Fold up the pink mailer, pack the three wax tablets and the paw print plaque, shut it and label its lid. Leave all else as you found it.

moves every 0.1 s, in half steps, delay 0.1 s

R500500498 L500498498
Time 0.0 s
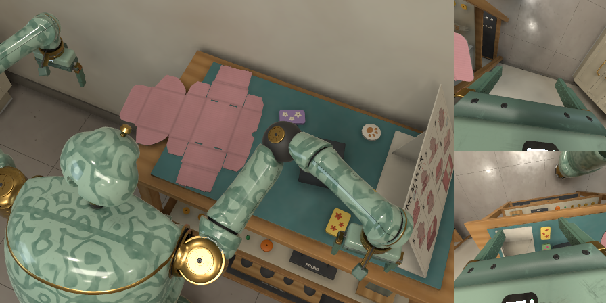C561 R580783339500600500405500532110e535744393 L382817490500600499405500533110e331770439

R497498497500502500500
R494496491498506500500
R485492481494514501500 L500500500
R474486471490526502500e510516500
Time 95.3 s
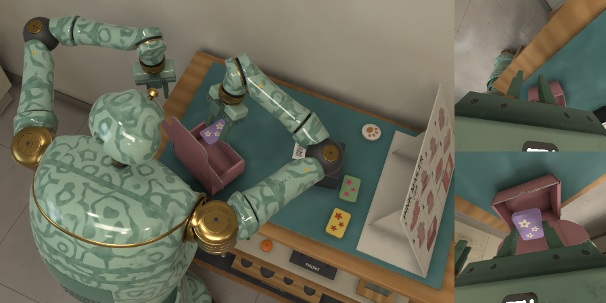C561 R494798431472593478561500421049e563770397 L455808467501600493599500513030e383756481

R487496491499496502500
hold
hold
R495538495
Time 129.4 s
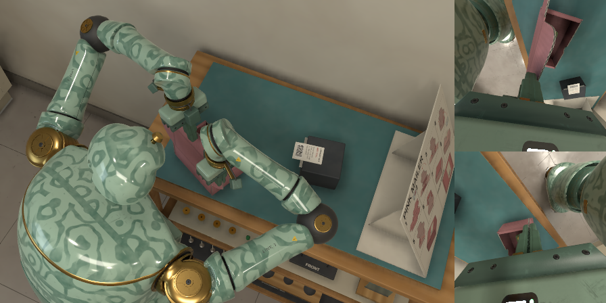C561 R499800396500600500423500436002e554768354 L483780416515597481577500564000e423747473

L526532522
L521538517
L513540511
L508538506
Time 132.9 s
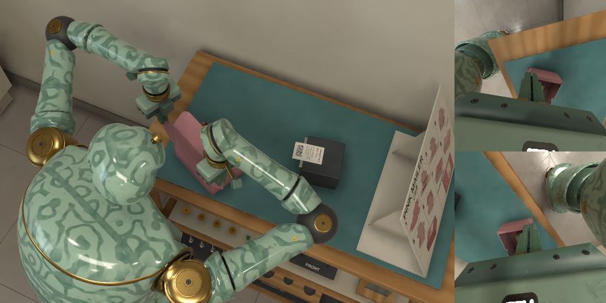C561 R500800396500600500426500433002e554768354 L460802443499600500578501563002e398755480

R515500519499440504500 L521500511498560500500
R515500527499424504500 L530500511496576501500
R513500534500414506500 L535500508496586501500
R506500540500406506500 L540498502496594501500e533480494
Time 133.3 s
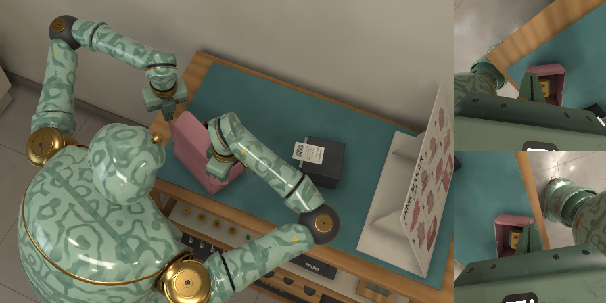C561 R502801400498600498459497409002e554765353 L464802445497600497596503527002e401753479

R500498539501406506500 L540498496496596499500e537480491
R493498539503406505500 L538498488497594497500e539484490
R488498536504410507500 L535498483495588495500e539486490
R487502532500422510500 L531500482493578498500
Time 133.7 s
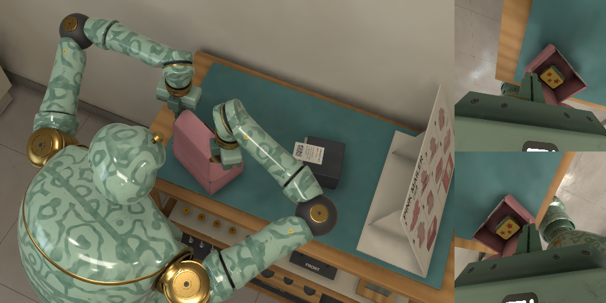C561 R503801408496600495525497403002e552760356 L472802445494600495592504460002e409750478

R491506529498438515500 L528504487488564503500
R498510523491460521500 L526508496484540510500
R503516520482474525500 L523514502480522517500
R511522518476488527500 L523520509476510527500
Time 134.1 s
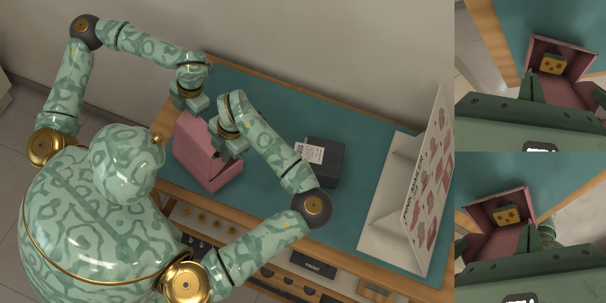C561 R502802414487599491565502424002e550760360 L478803443489599489565499424002e416749476

R515528517472496530500 L522526513473504533500
R514530515469498533500 L519528512472502538500
R514534513469498533500 L517530512472500536500
R511534510468500531500 L513530509474498535500
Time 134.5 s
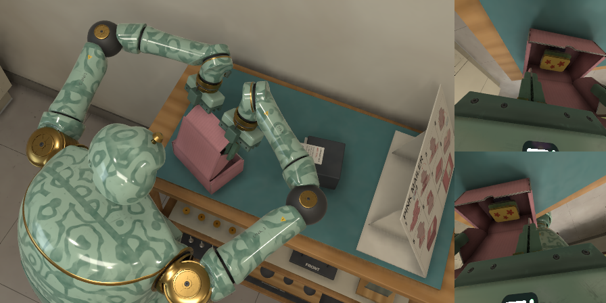C561 R505807418466590472568503427002e548764364 L482808445467590471561497421002e428753473

R510534508470502528500 L509530510478496534500
R507530504475502523500 L506528509483494531500
R507526502479504516500 L504524507490492525512
R504516499487502507500 L501512506498492517500
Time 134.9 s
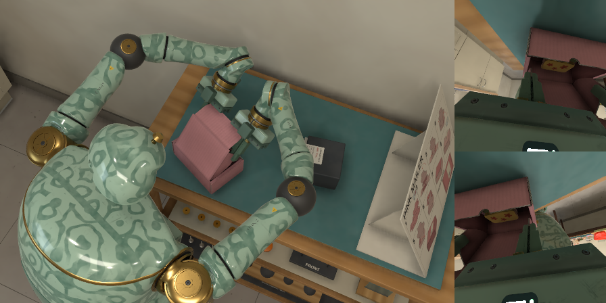C561 R507812419447572456566502425002e543769371 L484814447448572455563497423002e441758467

L504500507504492507500
R500504498 L512480514504498499500
L518462524504502493500
L507454544516504480500
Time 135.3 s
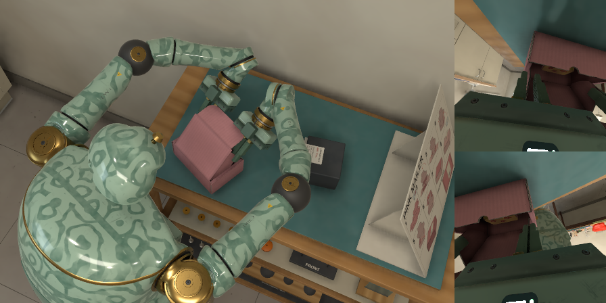C561 R508814420443567452565501424002e541771374 L485814449445568452566501425014e446759464

L488452559525506467500
L473446548519524452500
L468442527509548446500
L466440502505562447500
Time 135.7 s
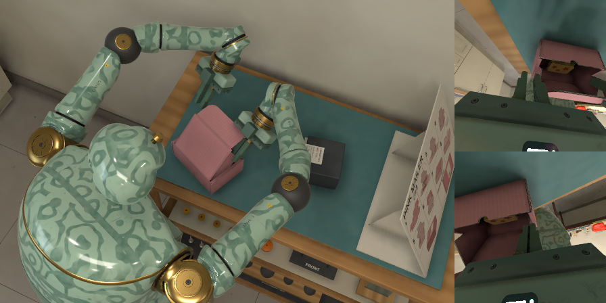C561 R508814420443567452565500424002e541771374 L484805459458584465560496420014e435749468

L468440487506566451500
L474446469509570454500
L484454454512570458500
L499468440517572463500
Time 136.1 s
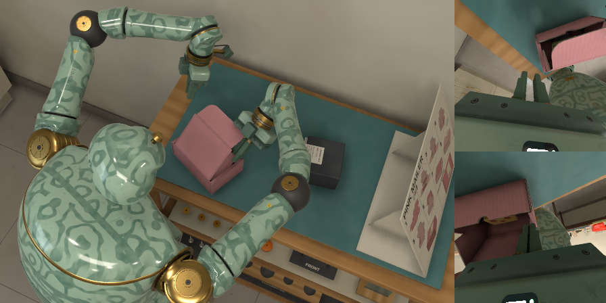C561 R508814420443567452565500424002e541771374 L478793458480597484513486402014e416741473

L515484436520572466540
L528498437525570469540
L534508440528570472540
L538514439533572477540
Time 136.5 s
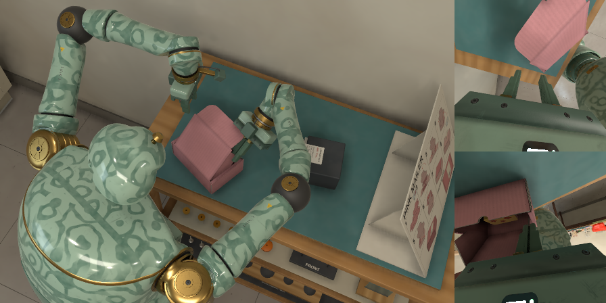C561 R508814420443567452565501424002e541771374 L480789446503600503461504408053e411738472

L535514444534566481538
L522508464522542488500
L509502485507516494500
hold
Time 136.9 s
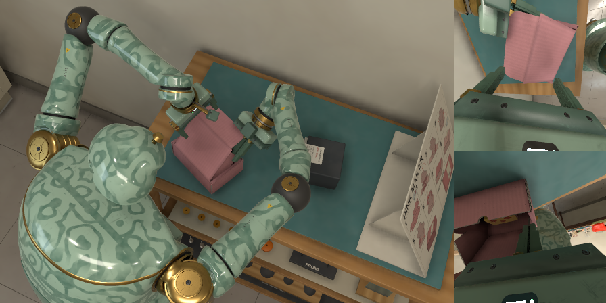C561 R508814420443567452565501424002e541771374 L486791435521596519428529437100e417735469

hold
L508516506503498497500
L516534515506498492500
L519548518508498492500
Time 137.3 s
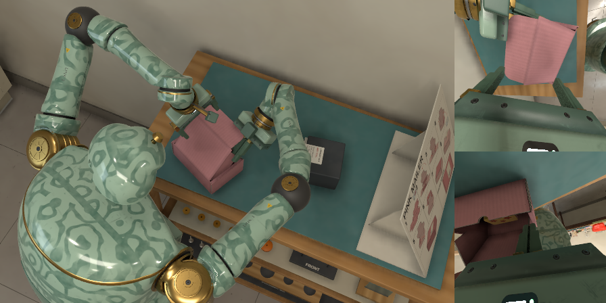C561 R508814420443567452565501424002e541771374 L487792435523595520428531438100e417736469

L516550516506498492500
L511540510501500498500
R500504498501500496512 L503524503495500505500
R500504498499502494500
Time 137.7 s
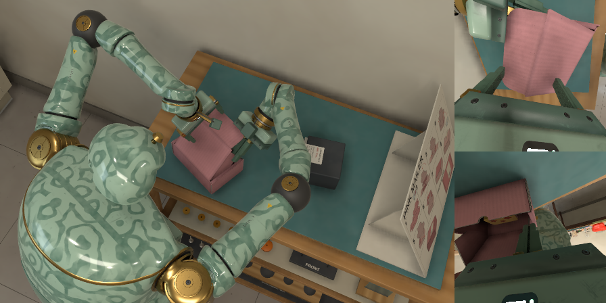C561 R508814420443567452565501424002e541771374 L491802439527593524430536439100e420741471

R502498500499504494500
R513478509501500498500
R527462516507496496500
R544454503518496483500 L500500498
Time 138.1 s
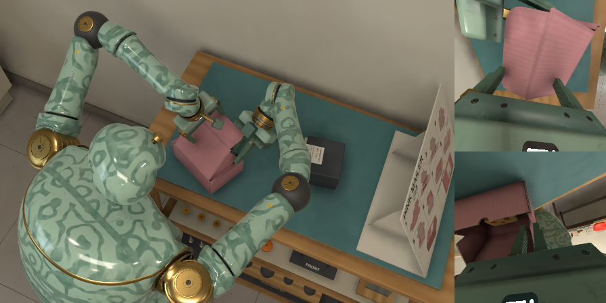C561 R509813420445568452564499424014e540769374 L491803439525594522429533438100e420742472

R553460481532500471486
R526496465546516484500
R486536462559530506500e596600358
R460552473569536520500
